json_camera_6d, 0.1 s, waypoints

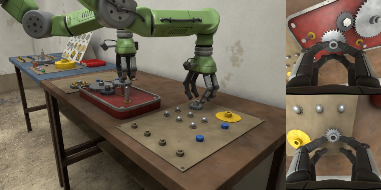R 205 6 772, 0 95 32, -63 -25 74, 36, tips 18 -26 147, 18 26 147, -18 26 147, -18 -26 147. L -63 -67 821, 1 95 33, -35 -30 89, 15, tips 19 15 146, 18 -16 146, -18 -4 141, -18 6 142. Base. Camera 1082, -1 -95 -32
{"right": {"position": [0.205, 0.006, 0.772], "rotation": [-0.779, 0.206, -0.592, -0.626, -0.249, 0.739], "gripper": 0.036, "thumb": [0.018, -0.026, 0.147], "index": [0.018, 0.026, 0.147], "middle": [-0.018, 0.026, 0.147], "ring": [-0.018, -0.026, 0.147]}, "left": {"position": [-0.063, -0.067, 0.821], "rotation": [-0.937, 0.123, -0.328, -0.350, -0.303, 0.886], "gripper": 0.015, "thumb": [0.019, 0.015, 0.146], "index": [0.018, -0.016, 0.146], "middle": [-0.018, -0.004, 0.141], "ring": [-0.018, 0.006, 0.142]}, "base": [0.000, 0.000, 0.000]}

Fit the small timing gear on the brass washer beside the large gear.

{"right": {"position": [0.206, 0.018, 0.776], "rotation": [-0.779, 0.207, -0.592, -0.627, -0.244, 0.740], "gripper": 0.036, "thumb": [0.018, -0.025, 0.147], "index": [0.018, 0.025, 0.147], "middle": [-0.018, 0.025, 0.147], "ring": [-0.018, -0.025, 0.147]}, "left": {"position": [-0.063, -0.057, 0.825], "rotation": [-0.929, 0.124, -0.350, -0.371, -0.298, 0.879], "gripper": 0.000, "thumb": [0.019, -0.010, 0.133], "index": [0.018, 0.019, 0.126], "middle": [-0.018, 0.017, 0.128], "ring": [-0.018, -0.016, 0.129]}, "base": [0.000, 0.000, 0.000]}
